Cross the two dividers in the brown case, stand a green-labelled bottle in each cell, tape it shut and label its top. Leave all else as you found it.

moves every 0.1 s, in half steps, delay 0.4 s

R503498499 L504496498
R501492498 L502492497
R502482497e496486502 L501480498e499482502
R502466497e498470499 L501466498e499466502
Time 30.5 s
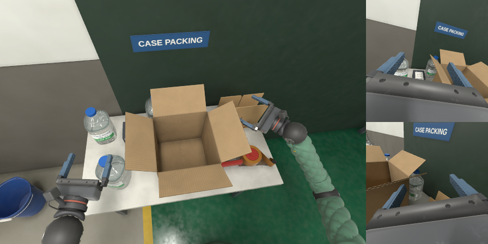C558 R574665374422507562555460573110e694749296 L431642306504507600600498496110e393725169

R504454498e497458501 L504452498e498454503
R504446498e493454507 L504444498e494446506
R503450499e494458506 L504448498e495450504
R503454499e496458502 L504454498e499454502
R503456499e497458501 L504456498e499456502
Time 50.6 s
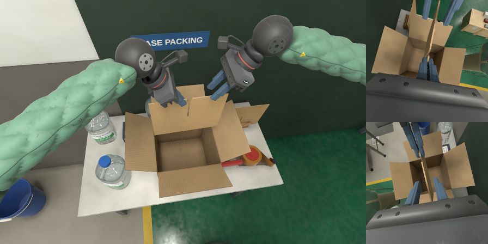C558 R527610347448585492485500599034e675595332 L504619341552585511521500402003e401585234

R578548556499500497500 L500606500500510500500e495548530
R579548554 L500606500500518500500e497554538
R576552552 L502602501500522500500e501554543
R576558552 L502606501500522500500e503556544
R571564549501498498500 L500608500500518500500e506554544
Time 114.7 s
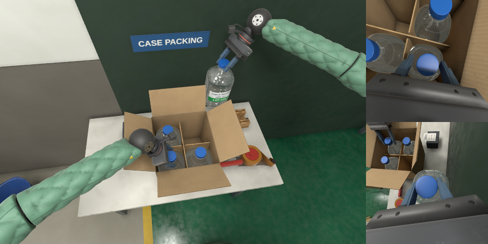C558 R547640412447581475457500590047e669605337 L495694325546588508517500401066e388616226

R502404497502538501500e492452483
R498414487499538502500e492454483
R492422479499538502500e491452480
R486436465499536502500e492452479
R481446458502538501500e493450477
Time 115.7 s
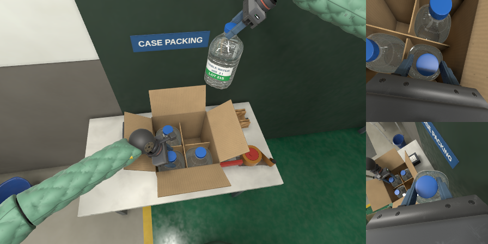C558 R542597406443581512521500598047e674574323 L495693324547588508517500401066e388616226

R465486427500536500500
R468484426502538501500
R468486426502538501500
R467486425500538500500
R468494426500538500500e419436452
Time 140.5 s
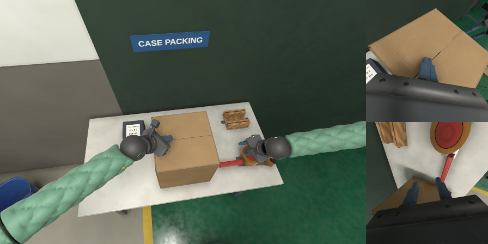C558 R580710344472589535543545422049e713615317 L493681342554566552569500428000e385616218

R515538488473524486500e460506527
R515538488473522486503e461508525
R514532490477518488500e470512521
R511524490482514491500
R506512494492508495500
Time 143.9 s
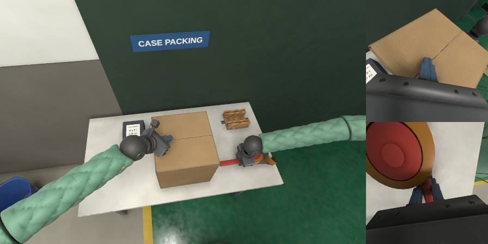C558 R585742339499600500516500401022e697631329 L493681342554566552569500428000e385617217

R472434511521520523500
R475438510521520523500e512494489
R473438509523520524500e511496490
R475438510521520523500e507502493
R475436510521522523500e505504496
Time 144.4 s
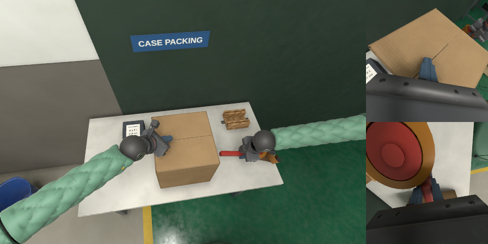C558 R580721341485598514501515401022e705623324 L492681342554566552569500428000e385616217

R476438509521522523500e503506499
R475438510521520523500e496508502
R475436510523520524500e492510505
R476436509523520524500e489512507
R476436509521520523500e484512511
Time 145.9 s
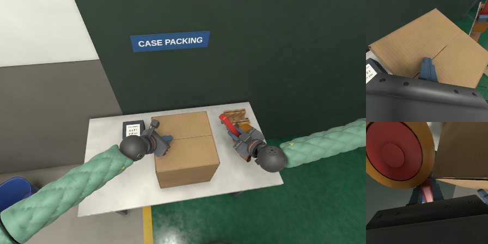C558 R558674350461546580429540443022e703629326 L492681342554566552569500428000e385616217

R482450506520522524500e438520527
R481448504521520523500e441512527
R482450503521520523500e439510526
R486454503519518519500
R490470501515514514500
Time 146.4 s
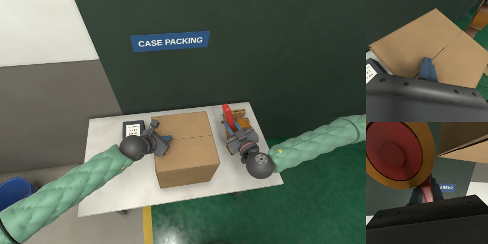C558 R552661353471521594411530466022e689633334 L492680342554566552569500428000e385616218

R496478500
R500490500502502504500
R504496498502500501500
hold
R499496497
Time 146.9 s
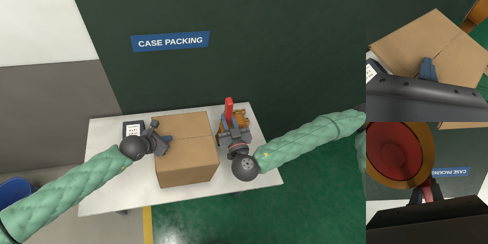C558 R547650354485501599403518485022e674635340 L492681342554566552569500428000e385615218

R482496496
R465498495501500498500e457502513 Le504504512
R462498493e452500513
R471494494e466500509
R483484494e478500505
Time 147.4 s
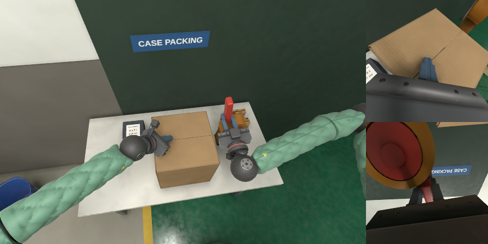C558 R546650354485500599403517485022e673636340 L492681342554566552569500428000e385615218

R492474495e491498504 L502500497499500502510
R493470496e492498502 L484488488499500502507
R493462496e496492502 L462476478499500502519
R494460494e497494501 L430480473500498500500
R496456495e500490500 L406490472500496500530
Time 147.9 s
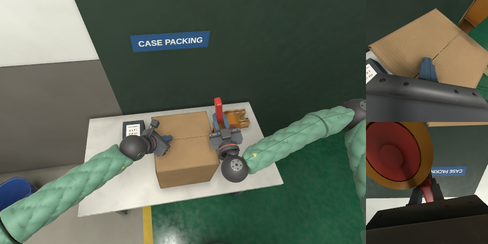C558 R539649353485500599403521485023e664634342 L492681342554566552569500428000e385616218

R498458496e498492499 L395498472500496500500
R499460497501500506500e500492500 L391498475500496500512
R498466496501498503500e498492499 L394498474500496500500
R492476497500500500500e489494503 L394496477502496501509
R474488493500500496500e467494508 L395498475502496501500
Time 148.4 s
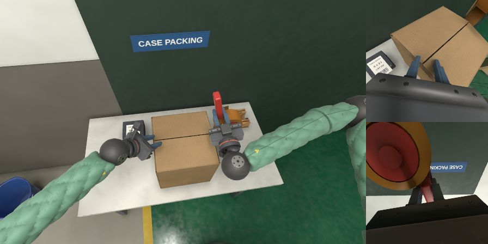C558 R537640353485500599403521485023e662629343 L475677337553566553571500430034e381620203

R452496489501498494500e446496511 L394498477500496500504
R430502484503496492500e426496513 L391500475500496500500
R416502483501496491500e413494512 L392500477500494500500
R412502483499498490500e405496509 L394502477500494500500
R412502483500498488500e404496506 L393502478500494500500
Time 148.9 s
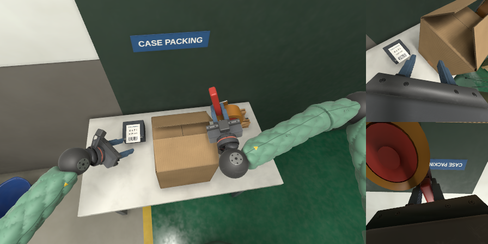C558 R533634352486500599404526487025e659624343 L445678330551566556574500432060e379629181

R415500482502496489500e407494501 L396502478502496501500
R416502483501496491500e405500497 L396502478502496501500
R413502481500498493500e408500497 L394502477501494498500
R408502478500498493500e401504493 L392502477
R403502478500496493500e403508489 L390504476500496500500
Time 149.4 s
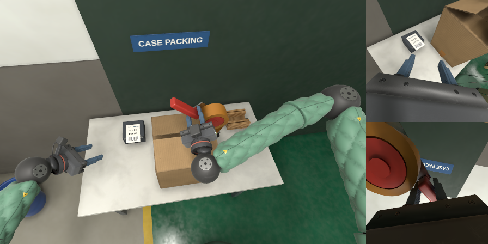C558 R511636349486499599410542487033e635619345 L415679324549565558577500436060e380635166

R407508482500496493500e411510487 L393504478502494501500
R420512485502498489500e413510484 L415502482
R426512487501498487500e416504480 L441496489500496500500
R426512487501500487500e413502477 L471494494
R422512485502500485500e409502472
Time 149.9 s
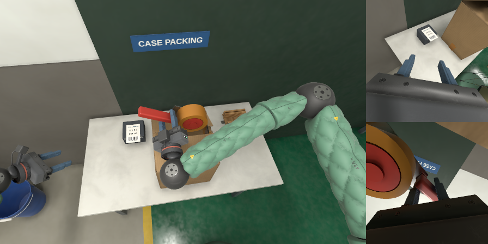C558 R487638344485500599418556488036e610615343 L384681318547564561579500439060e380638160

R416512483503500483500e409504469
R415512482503500483500e408510466 L501496498
R419512483502500485500e413512465 L501496498
R424512486502500485500e419510464
R436510486504500486500e426508463
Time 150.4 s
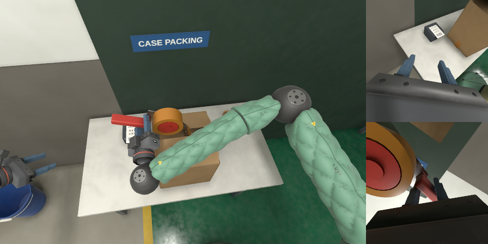C558 R465642341485500599428569489034e589613337 L373681316546564562581500441060e381639159

R448512489504498486500e437510468
R459512491501500487500
R462514493501500487500
R468520492501498487500
R475524494502500489500
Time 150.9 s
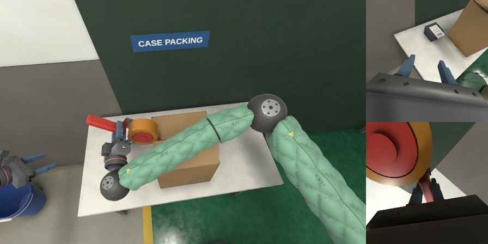C558 R444646338485499599442581492022e568612328 L373682316545564562581500441060e381639159

R482528496502500489500
R490528496501500494500e472522485
R506520499e487518494
R518510502
R518502502
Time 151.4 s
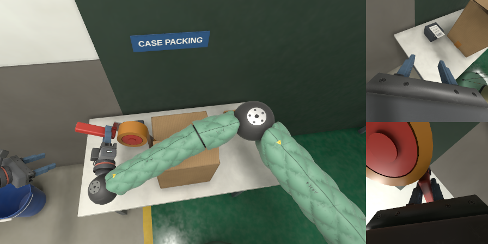C558 R434652336485500599455589494022e558613322 L373681316545564562581500441060e381638159

hold
hold
R504498498
hold
hold
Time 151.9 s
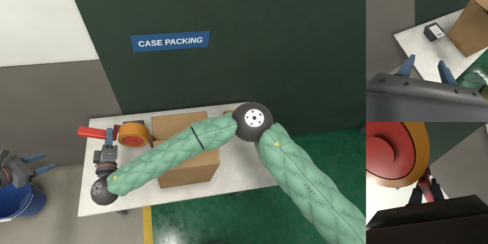C558 R435656337485499599459591494023e557614321 L373681316545564562581500441060e381638159

L506494499
L507494500
hold
hold
L504496498
hold
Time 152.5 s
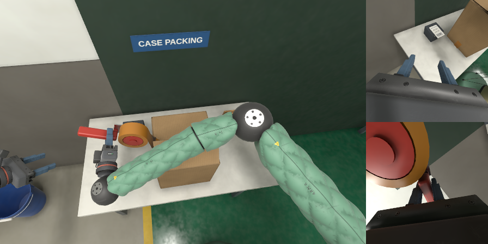C558 R435656337485499599459591494023e557614321 L373681316545564562581500441060e381638159

R504502498499500506500
R506510499
R508520498499500506500
R506524499500500504500
R504524498
R504526498499500506500
R504526498499500506500e484532495
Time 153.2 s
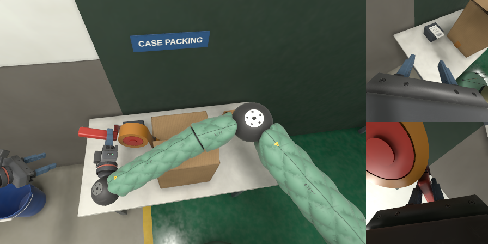C558 R435657337485500599460591494024e557614321 L373681316545564562581500441060e381638159

R503526499e487526494
R507518500498500511500e491530499
R518504502496500518500e505526508
R528486504495500527500e518524516
R537474504495500535500e528526522
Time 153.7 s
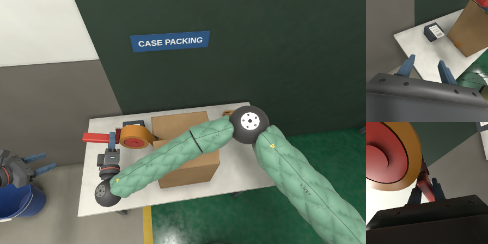C558 R435665336485499599462593495027e556618321 L373681316545564562581500441060e381638159

R540468504494500541500e530528523
R542466505494500543500e535524524
R541468506494500543500
R541466506491500544500
R543468506491500544500
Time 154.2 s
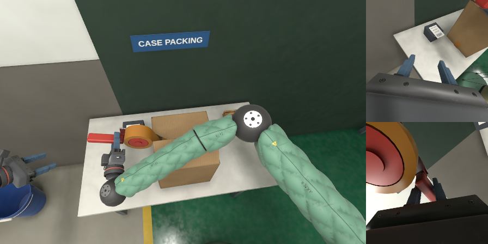C558 R439664337484500599453588493030e560619324 L373681316546564562581500441060e381638159

R543468506493500545500
R543468506493500545500e531534519
R543470506493500545500e535532519
R537472504492500542500e530532516
R521480504493500534500
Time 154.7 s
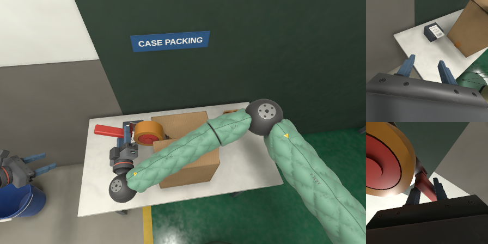C558 R449655338484500599429570489033e571621331 L373681316545564562581500441060e381638159

R494488499495500523500
R462496493498500511500
R442500487501500503500e439514474
R438500485501498498500e438506471
R455498489501498498500
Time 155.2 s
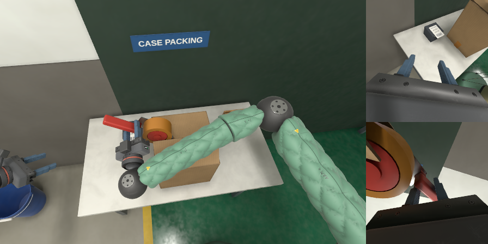C558 R458647340484500599414549487035e580624335 L374681316545564562581500441060e381639159

R483496494
hold
hold
hold
R501498498501500494500
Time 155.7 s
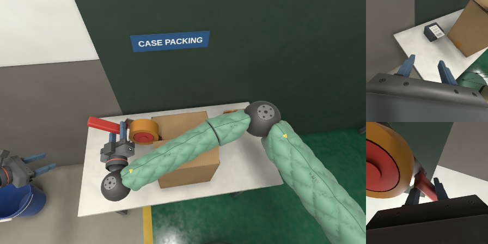C558 R444647338484500599415551487034e569624330 L373682316546564562581500441060e381639159

R501498498503500483500
R502496497504500479500
R505496496503500476500
R505494496504500474500e486478489
R504494498504500474500
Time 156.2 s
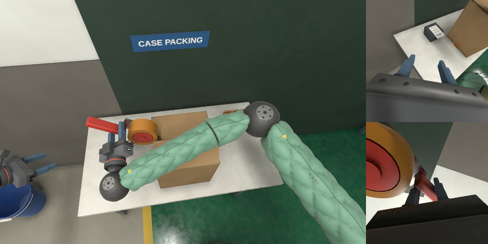C558 R444647338484500599417554487034e569623330 L373681316545564562581500441060e381639159

R502496497502500473500
R501494498501500475500
R499484502502500482500
R496472507502500489500e486482489 L507494500
R492460514e489478488 L527482502499506502500
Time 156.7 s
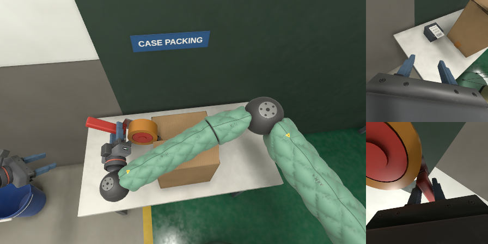C558 R444647338484500599433573490026e568616328 L373681316545564562581500441060e381639159

R489448521502498501500e495482492 L551468506498510503503
R493440531502498504500 L571454511498514503500
R504432535503496507500 L588444514499518506500
R532430536504492517500 L595440514497520505500
R562430534506490528500e569482529 L595440514497520505500
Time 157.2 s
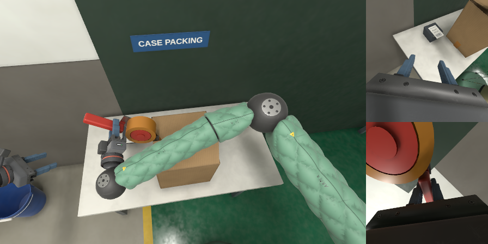C558 R442642339485501599445583491022e567608326 L376680316546564561580500440060e380638159

R584434531509490531500 L595440514498522503500
R592438529509490531500 L596442513498522503500
R599452526507492530500e597504534 L596444515497520505500
R601464523504494528500e592506529 L595448514497520505500e499464558
R603474519503496525500e596512527 L598454514498520503500e499462563
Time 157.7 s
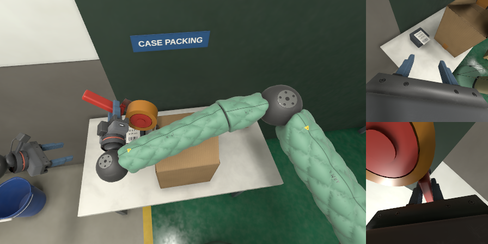C558 R447626348482499598436576489022e577603330 L398667321552568551569502428063e380634166

R609482518502498523500e597518525 L604460515498522503500e503462568
R610488517502498520500e598522521 L603472517497522505500
R612488518502498520500e600526517 L605476516497520505500
R612490518503500518500e600526513 L605486516497520505500
R610492517503500518500e601526508 L605492516498520503500
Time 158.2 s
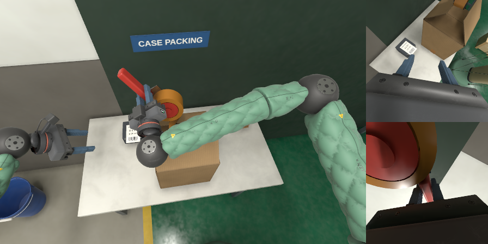C558 R473615355478492597418556487022e605602339 L424653325558572539553502415063e379626178

R610492517500500519500e606526504 L605496516498520503500
R610490517500500519500e606530500 L605498516497520505500
R613490516502500520500e607530494 L608498515497520505500
R613490516502500520500e611530489 L605498516498520503500
R613492516502500520500e614534484 L590498514498516503500
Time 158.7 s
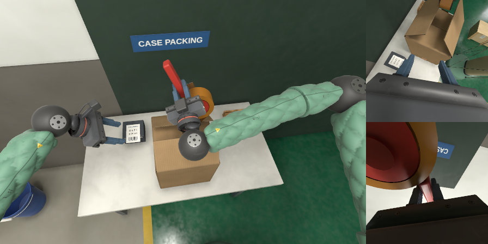C558 R503613359480490597410540485022e634607343 L452648330561575525536502407063e381617196

R612494513500500519500e613538478 L567500509498512503500
R601514504501500517500e599542477 L536498503
R585538492499500513500e579548479 L510496499500502500500
R553566476e544552490
R520586468e508554503 L499498497
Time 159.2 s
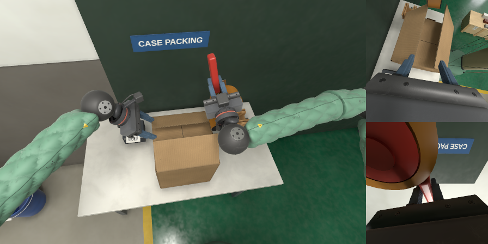C558 R532612364481490598404523484022e665614340 L480649335561578512518500402063e387608217

R502598463501502498500e485556512
R496596465e477556514
R497578467501500498500e479550511
R500560474499500497500e481538507
R501530484499500497500e488520504
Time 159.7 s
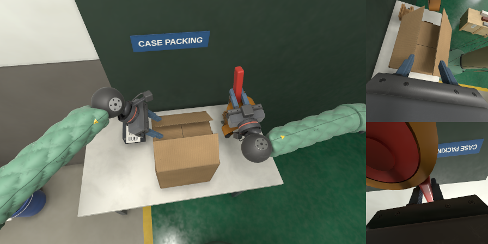C558 R550626361482488598402513484022e682626336 L484649336561579509515500401063e388607220

R501506494e494508501
Re500508500
R503494499
hold
R503496499501500498500
